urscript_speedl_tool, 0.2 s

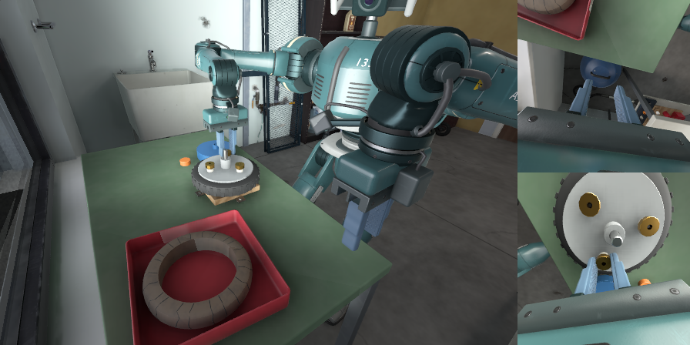R -80 322 653, 0 100 0, -85 0 -53, 22. L 147 239 250, 1 100 0, 82 -1 57, 36. Base. Camera 412, 2 52 86, 100 -3 0

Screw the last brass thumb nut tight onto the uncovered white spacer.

speedl(in_tool([0.001, 0.001, 0.001, -0.03, 0.03, 2.09]), a=5) # right
rq_move(254) # right
speedl(in_tool([0.000, 0.000, 0.000, 0.00, 0.00, 0.00]), a=5) # left
rq_move(171) # left
set_base([0.000, 0.000, 0.00])
